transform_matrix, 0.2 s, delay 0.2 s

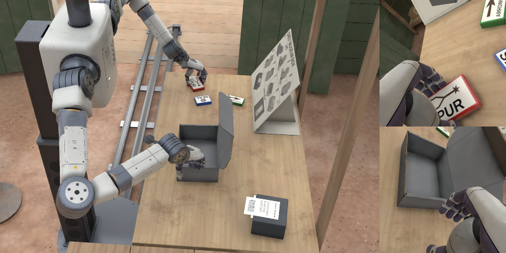R 404 -221 952, 0 -1 -100, 47 88 -1, 55, tips 15 11 124, 21 82 126, 4 82 125, -13 82 122, -27 84 109. L 399 478 816, 0 0 -100, -92 -39 0, 54, tips 15 -10 124, 21 -78 125, 4 -78 125, -13 -78 122, -28 -74 109. Base. Camera 484 -1335 2134, -5 75 -66, 100 6 0
right matrix: -0.881 0.472 -0.001 0.404 0.472 0.881 -0.011 -0.221 -0.004 -0.010 -1.000 0.952; gripper: 0.055; thumb: 0.015 0.011 0.124; index: 0.021 0.082 0.126; middle: 0.004 0.082 0.125; ring: -0.013 0.082 0.122; little: -0.027 0.084 0.109
left matrix: 0.394 -0.919 0.000 0.399 -0.919 -0.394 -0.004 0.478 0.004 0.001 -1.000 0.816; gripper: 0.054; thumb: 0.015 -0.010 0.124; index: 0.021 -0.078 0.125; middle: 0.004 -0.078 0.125; ring: -0.013 -0.078 0.122; little: -0.028 -0.074 0.109
base: 0.000 0.000 0.000

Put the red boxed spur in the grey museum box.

right thumb: 0.015 0.012 0.124; index: 0.021 0.082 0.125
left matrix: 0.394 -0.919 0.000 0.399 -0.919 -0.394 -0.004 0.476 0.004 0.002 -1.000 0.877; gripper: 0.039; thumb: 0.016 -0.022 0.123; index: 0.021 -0.071 0.125; middle: 0.004 -0.075 0.124; ring: -0.012 -0.076 0.122; little: -0.027 -0.074 0.109
